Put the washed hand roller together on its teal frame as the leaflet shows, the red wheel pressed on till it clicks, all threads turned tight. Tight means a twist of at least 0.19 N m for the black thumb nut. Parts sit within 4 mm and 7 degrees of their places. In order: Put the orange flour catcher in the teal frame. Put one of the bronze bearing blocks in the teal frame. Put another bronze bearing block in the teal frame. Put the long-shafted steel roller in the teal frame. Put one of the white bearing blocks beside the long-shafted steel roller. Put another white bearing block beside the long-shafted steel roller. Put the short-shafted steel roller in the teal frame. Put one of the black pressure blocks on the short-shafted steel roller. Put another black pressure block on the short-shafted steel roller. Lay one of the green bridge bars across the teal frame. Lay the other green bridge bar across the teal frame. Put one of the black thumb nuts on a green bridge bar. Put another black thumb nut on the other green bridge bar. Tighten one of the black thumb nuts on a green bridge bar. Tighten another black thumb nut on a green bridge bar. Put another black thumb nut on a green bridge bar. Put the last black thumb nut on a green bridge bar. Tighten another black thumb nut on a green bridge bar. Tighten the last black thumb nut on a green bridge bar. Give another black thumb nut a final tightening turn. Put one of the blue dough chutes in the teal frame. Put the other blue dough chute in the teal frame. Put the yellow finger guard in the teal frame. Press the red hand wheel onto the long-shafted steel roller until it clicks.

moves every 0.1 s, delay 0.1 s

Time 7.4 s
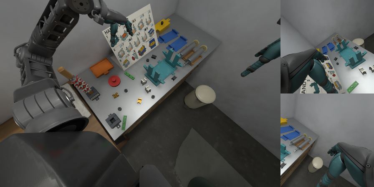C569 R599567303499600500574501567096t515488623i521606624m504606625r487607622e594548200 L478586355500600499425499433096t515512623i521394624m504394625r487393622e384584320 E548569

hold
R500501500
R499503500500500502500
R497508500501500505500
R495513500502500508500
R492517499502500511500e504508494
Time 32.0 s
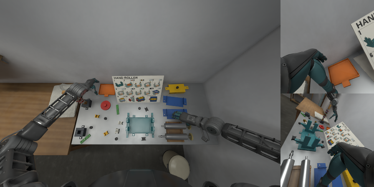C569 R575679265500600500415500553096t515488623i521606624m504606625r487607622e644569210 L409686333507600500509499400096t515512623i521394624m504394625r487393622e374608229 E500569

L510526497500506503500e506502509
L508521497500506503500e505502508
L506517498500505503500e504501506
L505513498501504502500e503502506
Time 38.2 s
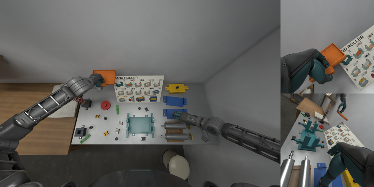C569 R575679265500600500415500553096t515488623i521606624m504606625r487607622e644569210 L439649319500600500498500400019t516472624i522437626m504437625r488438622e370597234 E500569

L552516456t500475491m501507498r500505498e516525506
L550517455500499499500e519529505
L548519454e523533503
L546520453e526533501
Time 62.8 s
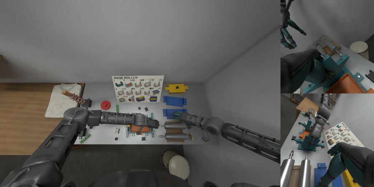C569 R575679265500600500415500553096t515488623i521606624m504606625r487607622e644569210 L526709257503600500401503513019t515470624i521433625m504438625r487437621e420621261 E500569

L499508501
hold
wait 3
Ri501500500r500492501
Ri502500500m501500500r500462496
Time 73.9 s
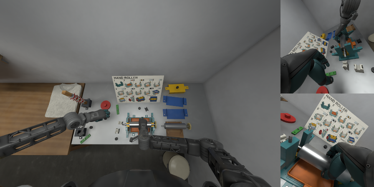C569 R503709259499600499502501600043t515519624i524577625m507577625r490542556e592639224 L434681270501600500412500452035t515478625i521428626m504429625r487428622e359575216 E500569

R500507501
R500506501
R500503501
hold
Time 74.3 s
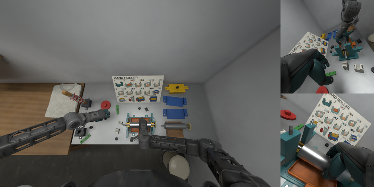C569 R503713259499600499502501600043t515519624i524577625m507577625r490542556e591639224 L434680270501600500412500452035t515478625i521428626m504429625r487428622e359575216 E500569

hold
R500500500t501513497i499493499m499493498 L506510495500505500500m500499500r501499500
Rt500499500i500499500m500499500 L513521489500510500500
Rt500498500i500502500m500502500 L521532481500519500500e508519526
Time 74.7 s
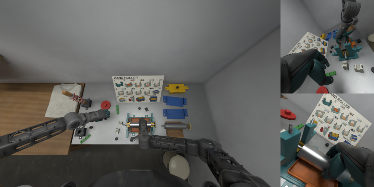C569 R503714259499600499502501600043t515519624i524577625m506577625r490542556e591639224 L434682269500600500411500455035t515478625i521428626m504428625r487428622e359576217 E500569

Rt500497500i500505500m500505500 L524537475500526500500
Rt500490500i500510500m500510500r500499502 L525538467500530500500
R501497500t500490500i500509500r500499505 L523535460500530500500
R500485499t500494500i500503500m500503500r500499506 L519525459500525500500
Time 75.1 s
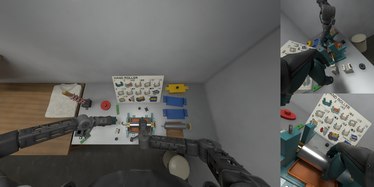C569 R503714259499600499502501600054t515514624i524582625m506583625r490542556e591639224 L444696259501600499401500487035t515478625i521428626m504428625r488427622e363585228 E500569

R502471501r500499506 L513514465500519500500
R509456504r500499505e517492506 L507508478500510500500
R518447508500498500500e526485510 L503508490
R532447512500490500500r500500502e543473512
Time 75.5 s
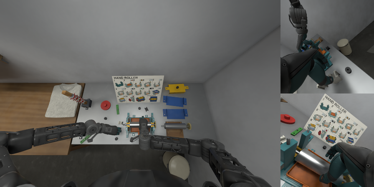C569 R504702259499600499502501600063t515508624i524586625m506586625r490540564e595637225 L450704245501600499401501515035t515478625i521428626m504428625r488427622e367592232 E500569

R544453514500481500500e560458511 L501501500500500500500
R555463513500474500500e571441506
R560471511500471500500e571426497 L500500500
R564479507500469500500
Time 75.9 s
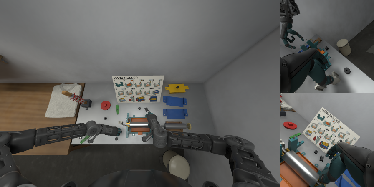C569 R521683265499600499478501597063t515508624i524585625m506586625r490540566e618621229 L450705244501600499401501515035t515478625i521428626m504428625r488427622e367592232 E500569

R565486504500469500500
R563492500500472500500
R558496497500474500500
R549499496500479500500
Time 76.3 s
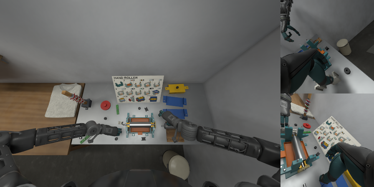C569 R548676266500600499439501579063t515508624i524585625m506586625r490540566e640588220 L450706244501600499401501515035t515478625i521428626m504428625r488427622e367593232 E500569

R538500497500485501500
R529502497500488500500
R526503496500489500500
R525503496500491500500
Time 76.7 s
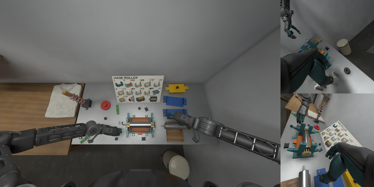C569 R566676265500600499420500560063t515508624i524585625m506586625r490540566e644571210 L450705244501600499401501515035t515478625i521428626m504428625r488427622e367593232 E500569

R522505496500494500500
R515508497
R507506498
hold
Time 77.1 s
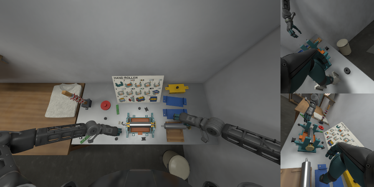C569 R574678264499600499416500554063t515508624i524585625m506586625r490540566e644569209 L450705244501600499401501515035t515478625i521428626m504428625r488427622e367593232 E500569

hold
R500500500
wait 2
L500514500
L500527500500501500500e511515512
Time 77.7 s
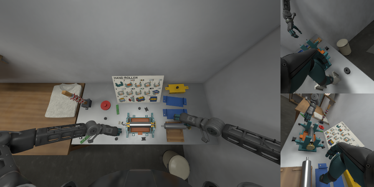C569 R574679263499600499416500554063t515508624i524585625m506586625r490540566e644569209 L450705244501600499401501515035t515478625i521428626m504428625r488427622e367593232 E500569

L501528500
L500521501
L499512500
hold
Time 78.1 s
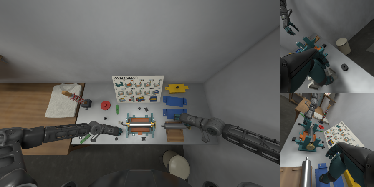C569 R574678263499600499416500554063t515508624i524585625m506586625r490540566e644569209 L450716244500600499401501516035t515478625i521428626m504428625r488427622e372599236 E500569

hold
hold
Lt500494500i500506500m500505500r500505500
hold
Li500506500m500505500r500505500
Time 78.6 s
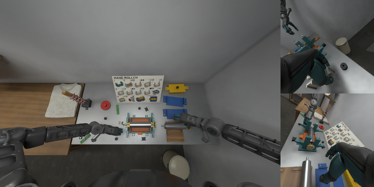C569 R574678263499600499416500554063t515508624i524585625m506586625r490540566e644569209 L450716244500600499401501516033t515477625i521429626m504429625r488428622e372599236 E500569

Lt500495500i500506500m500505500r500505500
Lt499495500i500506500m500505500r500505500
Lt499500500i500501500m500505500r500506500
Lt500500499m500505500r500501500
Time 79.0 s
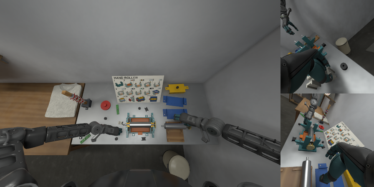C569 R574678263499600499416500554063t515508624i524585625m506586625r490540566e644569209 L450716244501600499401501516021t515473625i522436626m504436625r488435622e372599236 E500569

Lt500495499i499504499m500501500r500501499
Lt501488497i499507498m500500499r500502499
Lt501483496i499509498m500501499
L500498500t501482495i500511497m500503498
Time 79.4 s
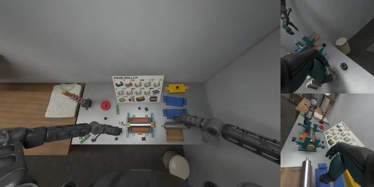C569 R574678263499600499416500554063t515508624i524585625m506586625r490540566e644569209 L450716244500600499401501516021t515473625i521436626m504437625r488436622e372599236 E500569

L500487500
L501474500r500503499
L504459504500499500500m500502500
L509448508500497500500
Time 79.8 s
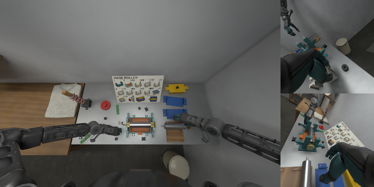C569 R574678263499600499416500554063t515508624i524585625m506586625r490540566e644569209 L450711244500600499401501516019t516471625i521436626m504439624r488436622e370596235 E500569

L517444513500493500500
L525446516500489500500
L534451518500490500500
L540459519500492500500
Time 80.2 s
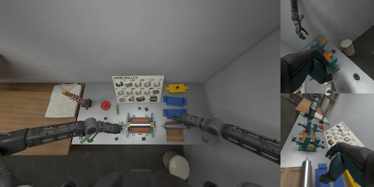C569 R574678263499600499416500554063t515508624i524585625m506586625r490540566e644569209 L457689249500600500400500507019t516471625i521436626m504439625r487436622e365587231 E500569

L541472517
L536486512e516512527
L522499506
L508508503t499484496m500501500
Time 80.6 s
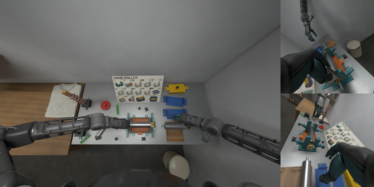C569 R574678263499600499416500554063t515508624i524585625m506586625r490540566e644569209 L472677256500600500400500500019t516471625i521436626m504439625r487436622e369590239 E500569

L500508500
L499503499
hold
hold
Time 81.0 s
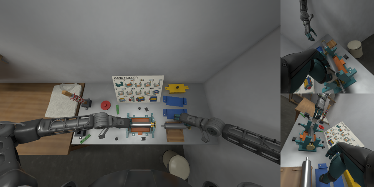C569 R574678263499600499416500554063t515508624i524585625m506586625r490540566e644569209 L474679256500600500400500500019t515471625i521436626m504439625r487436622e371592241 E500569

hold
L500503500501501498500
L500506500502502496500
L500509500502502496500
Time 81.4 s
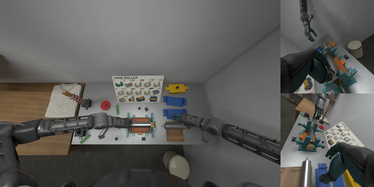C569 R574678263499600499416500554063t515508624i524585625m506586625r490540566e644569209 L475680256503600501400503501019t515471625i521436626m504439625r487436622e371592240 E500569

L500512500
L501520500
L500528500
L500532500
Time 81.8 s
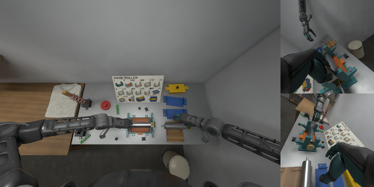C569 R574678263499600499416500554063t515508624i524585625m506586625r490540566e644569209 L475687256505600502400505502019t515471625i521436626m504439625r487436622e372594241 E500569

L500531500
L500524500
L500515500
L500507500
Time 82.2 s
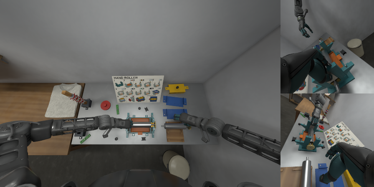C569 R574678263499600499416500554063t515508624i524585625m506586625r490540566e644569209 L475698256505600502400505502019t515471625i521436626m504439625r487436622e376600243 E500569

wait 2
Lt500488497i499509497m501500500
Lt500496499i500503499m501500500r500501500
Lt500501500i500499500m500499500r500499500
Lt500503500i500497500m499497500r500497500
Lt500505500i500495500m499494500r500495500
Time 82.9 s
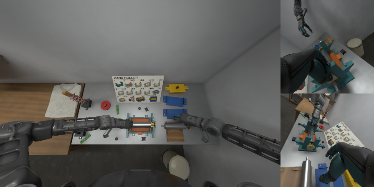C569 R574678263499600499416500554063t515508624i524585625m506586625r490540566e644569209 L475699256505600502400505502020t515472625i521435626m504439624r487435622e376601243 E500569

Lt500508499i500490499m500489500r500491500
Lt500505500i500494500m500492501r500494500
Lt500502500i500497500
Li500501500
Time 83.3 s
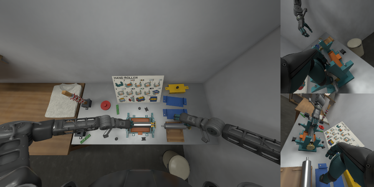C569 R574678263499600499416500554063t515508624i524585625m506586625r490540566e644569209 L475699256505600502400505502036t515479624i521427626m504429625r487427622e376601243 E500569

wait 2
L500499500
L500497500
L500488501500498500500
L500478500500496500500
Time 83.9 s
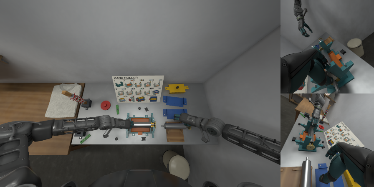C569 R574678263499600499416500554063t515508624i524585625m506586625r490540566e644569209 L475699256505600502400505502036t515479625i521427626m504428625r487427622e376601243 E500569

L499474499499489500500
L497475499499482500500
L492476500499476500500
L486476502499471501500
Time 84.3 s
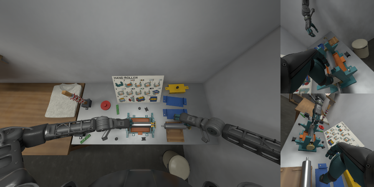C569 R574678263499600499416500554063t515508624i524585625m506586625r490540566e644569209 L474689256504600502401505487036t515479625i521428626m504428625r487427622e371599235 E500569

L479482505499469501500
L475490508499468500500
L474501512499468500500
L477510513499469500500
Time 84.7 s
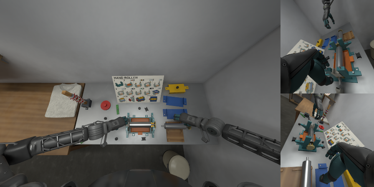C569 R574678263499600499416500554063t515508624i524585625m506586625r490540566e644569209 L466682258502600501415503447036t515479625i521428626m504428625r487427622e365596221 E500569

L484520511499469500500
L491526508499469500500e511525491
L497531505499468501500e517533493
L500532503500469501500e521537492
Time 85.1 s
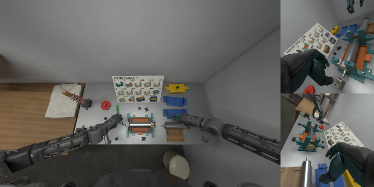C569 R574678263499600499416500554063t515508624i524585625m506586625r490540566e644569209 L459689262502600500447501415036t515479625i521428626m504428625r487427622e367602214 E500569

L501530500500473500500
L501527500500479500500
L500522500500488500500
L501516500
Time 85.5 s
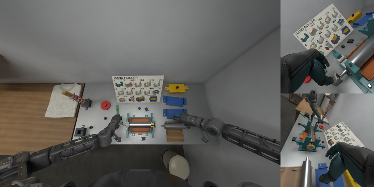C569 R574678263499600499416500554063t515508624i524585625m506586625r490540566e644569209 L459701263501600500483500401036t515479625i521428626m504428625r487427622e375615211 E500569

L500508500
hold
hold
L500500500
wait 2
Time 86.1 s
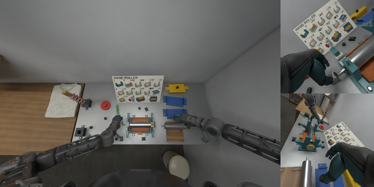C569 R574678263499600499416500554063t515508624i524585625m506586625r490540566e644569209 L459706263501600500487500401036t515479625i521428626m504428625r487427622e377618210 E500569

L500514500499499501500
L500527499
L501528499
L500521499
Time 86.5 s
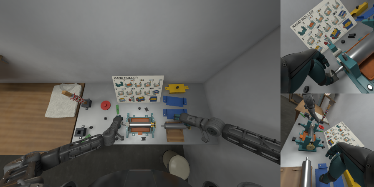C569 R574678263499600499416500554063t515508624i524585625m506586625r490540566e644569209 L459713263500600499488499401036t515479625i521428626m504428625r487427622e379620210 E500569

L499511500
L500504500
hold
hold
L500488500
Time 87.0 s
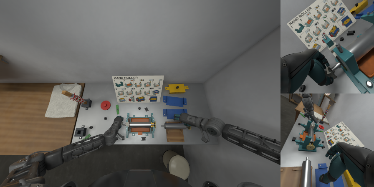C569 R574678263499600499416500554063t515508624i524585625m506586625r490540566e644569209 L459717263500600499488499401036t515479625i521428626m504428625r487427622e382623209 E500569

L500477500
L500473500e489488504
L500476500
L500484500
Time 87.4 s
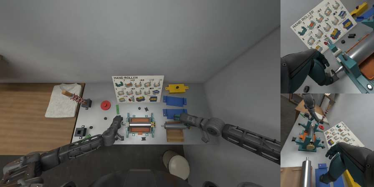C569 R574678263499600499416500554063t515508624i524585625m506586625r490540566e644569209 L459709263500600499488499401036t515479625i521428626m504428625r487427622e379620210 E500569

hold
hold
hold
L499514502
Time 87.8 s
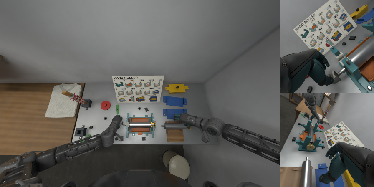C569 R574679263499600499416500554063t515508624i524585625m506586625r490540566e644569209 L459705263500600499488499401036t515479625i521428626m504428625r487427622e377618210 E500569

L498527503500500499500
L499529502
L500522500
L500512500
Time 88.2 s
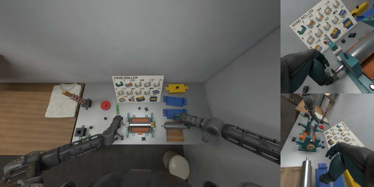C569 R574678263499600499416500554063t515508624i524585625m506586625r490540566e644569209 L458714263501600499488499401036t515479625i521428626m504428625r487427622e380621210 E500569

hold
hold
hold
L500489500
